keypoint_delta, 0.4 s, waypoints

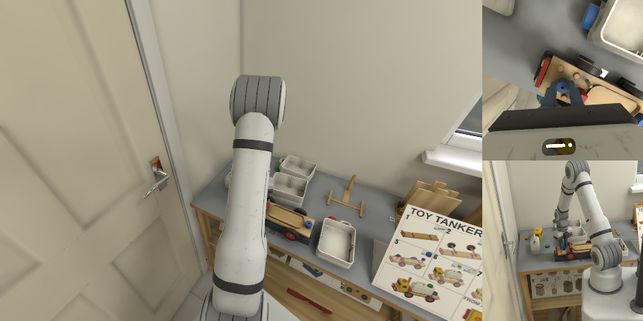R 68 690 578, 0 100 0, 100 0 4, 23. Base. Head -51 39. Camera 1534, 0 63 78, 100 0 0

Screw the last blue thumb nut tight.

R500499500490500477510500523
